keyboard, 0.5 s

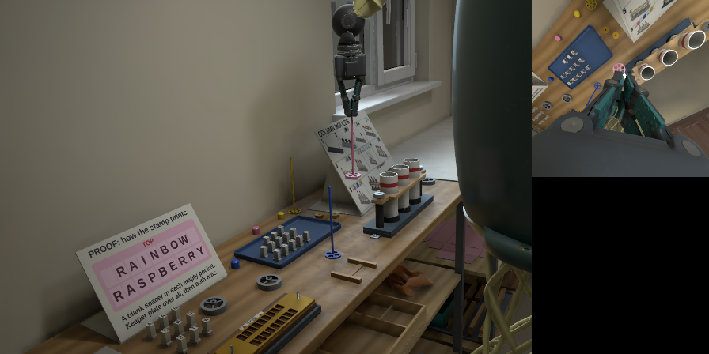R 215 209 1345, -1 100 1, 100 1 -3, 5. Camera 558, -2 27 96, 100 8 0

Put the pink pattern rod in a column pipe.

> d81 r4 w10 q6 x5
